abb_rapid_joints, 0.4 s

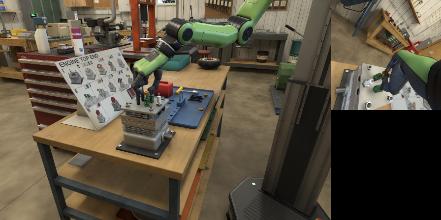R joints 28 13 69 -56 -3, 649 -317 1011, 6 -25 -97, 100 -5 7, 7, tips 17 31 107, 18 61 108, 6 45 64, -10 42 58. Torso joints 923. Base. Camera 1016 198 1240, -60 -68 -42, -75 67 -1
MoveAbsJ [27.7,13.4,69.5,-56.0,-3.2], vmax, fine, tool0;
g_MoveTo 7.3;
Set_thumb [17.0,30.7,106.7];
Set_index [18.1,61.4,108.4];
Set_middle [6.3,44.6,64.3];
Set_ring [-10.1,42.1,57.8];
Set_torso [923.4];
Set_base [0.0,0.0,0.0];

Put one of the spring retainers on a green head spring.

MoveAbsJ [27.5,13.2,69.0,-55.3,-3.5], vmax, fine, tool0;
g_MoveTo 0.0;
Set_thumb [16.8,33.6,104.9];
Set_index [19.0,56.4,106.2];
Set_middle [6.3,44.6,64.2];
Set_ring [-10.0,41.7,58.1];
